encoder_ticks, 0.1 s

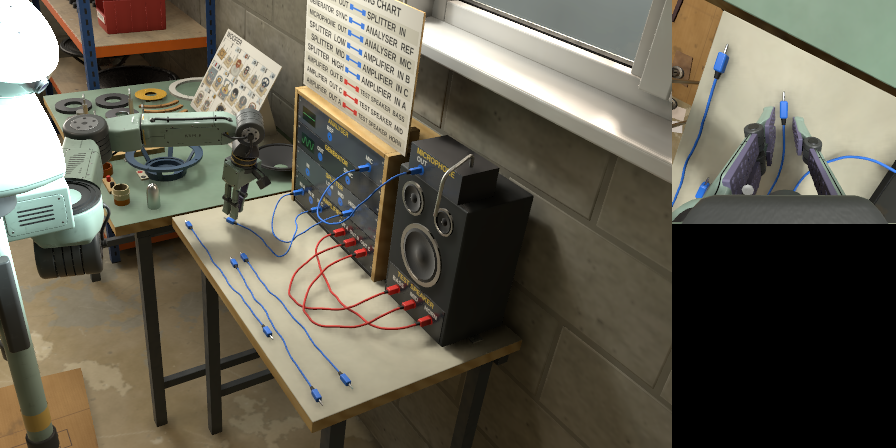R joints -76 97 87 97 -88 -100 -134, 677 286 53, -7 19 -98, 92 40 1, 21. Torso joints 617. Base. Camera 69 -1115 954, 47 71 -52, 86 -51 7
1186,3147,3043,3151,1047,913,523,21,617,0,0,2048

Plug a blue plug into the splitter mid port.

1191,3143,3051,3150,1054,914,520,21,617,0,0,2048
